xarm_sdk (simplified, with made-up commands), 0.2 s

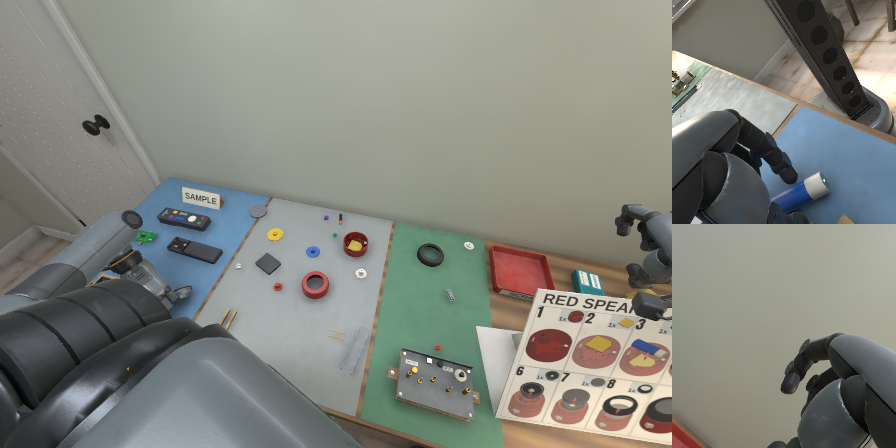R 591 -182 1164, 49 1 -87, 82 34 46, 26, tips 17 17 108, 27 75 109, 6 44 74, -13 40 67. L 118 592 842, 0 1 -100, 2 100 1, 14, tips 17 -25 123, 25 -67 125, 6 -44 75, -13 -40 67. Base. Camera 114 43 1516, 55 39 -74, 57 -82 0
right.set_servo_cartesian([590.9, -181.9, 1163.7, 151.9, 9.5, 107.8])
right.set_gripper_position(227)
right.move_thumb(16.9, 17.0, 107.7)
right.move_index(26.5, 74.8, 108.8)
right.move_middle(5.6, 43.6, 74.5)
right.move_ring(-13.1, 40.4, 66.7)
left.set_servo_cartesian([117.9, 591.7, 841.7, 179.7, 0.0, 178.9])
left.set_gripper_position(124)
left.move_thumb(17.2, -24.8, 123.2)
left.move_index(25.3, -66.7, 124.9)
left.move_middle(5.6, -43.9, 74.7)
left.move_ring(-13.1, -40.2, 67.0)
base.move(0.0, 0.0, 0.0)

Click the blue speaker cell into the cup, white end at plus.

right.set_servo_cartesian([591.4, -180.1, 1163.9, 152.0, 9.6, 107.8])
right.set_gripper_position(233)
right.move_thumb(16.9, 16.9, 107.7)
right.move_index(26.2, 74.9, 108.7)
right.move_middle(5.6, 43.6, 74.6)
right.move_ring(-13.3, 40.4, 66.0)
left.set_servo_cartesian([117.6, 590.9, 836.0, 180.4, 0.1, 179.1])
left.set_gripper_position(81)
left.move_thumb(16.9, -27.5, 123.3)
left.move_index(25.3, -61.7, 124.9)
left.move_middle(5.6, -43.8, 74.3)
left.move_ring(-13.1, -40.2, 66.9)
